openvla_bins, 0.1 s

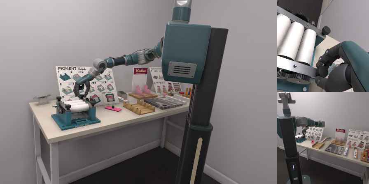R -346 22 1036, -10 97 22, -89 1 -45, 16, tips 13 32 124, 25 62 125, 7 64 125, -10 40 61, -21 40 55. Base. Camera 1213, 9 -97 -24

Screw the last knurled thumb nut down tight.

128 128 127 128 146 133 4 128 128 128 128 128 128 128 128 128 128 129 127 128 128 127 128 128 128
